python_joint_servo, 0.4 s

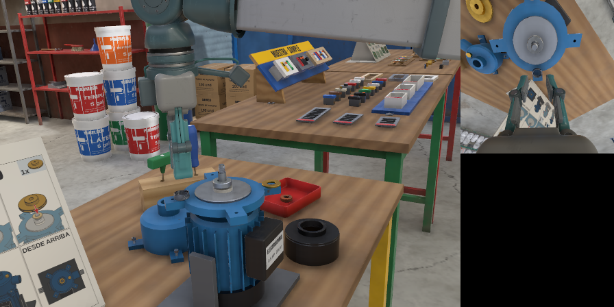R joints -15 97 193 193 0 -97 -29, 863 210 245, 0 0 -100, -69 72 0, 34. Torso joints 613. Base. Camera 490 680 451, 50 -81 -31, -86 -51 -5
arm.servo_j([-0.253, 1.701, 0.193, 0.193, -0.002, -1.701, -0.509])
arm.gripper.move(0.034)
torso.move(0.613)
base.move(0.000, 0.000, 0.000)

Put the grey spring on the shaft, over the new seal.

arm.servo_j([-0.255, 1.690, 0.194, 0.194, -0.001, -1.688, -0.528])
